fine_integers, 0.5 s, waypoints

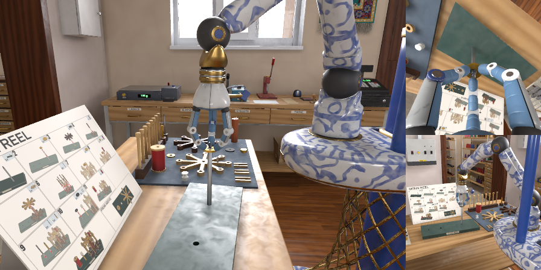R 449 251 192, 1 1 -100, 5 100 1, 19, tips 0 -15 145, 16 9 145, -16 8 145. Base. Camera 419 904 405, 7 -96 -28, -100 -7 0
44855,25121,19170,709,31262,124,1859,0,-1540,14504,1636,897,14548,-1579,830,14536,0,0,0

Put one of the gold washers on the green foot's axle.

44854,25149,15723,702,31253,138,375,0,-724,14101,342,202,13852,-374,147,13909,9,1,0
